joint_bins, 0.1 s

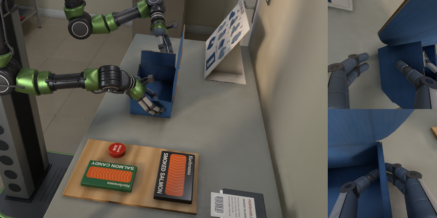R joints -11 -12 107 42 -51 70, 548 -90 42, 74 0 -67, 0 -100 0, 3, tips 0 -11 144, 12 9 147, -12 9 146. L joints 16 4 108 67 -101 83, 540 182 127, 38 -36 -85, -13 -93 34, 54, tips 0 36 145, 12 -36 146, -12 -35 146. Torso joints 687. Base. Camera 642 -1070 757, -6 81 -59, 99 12 7

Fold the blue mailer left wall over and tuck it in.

128 128 128 128 128 128 0 128 128 128 128 128 128 128 128 128 122 126 126 126 135 126 111 128 128 128 128 128 128 128 128 128 128 128 128 128
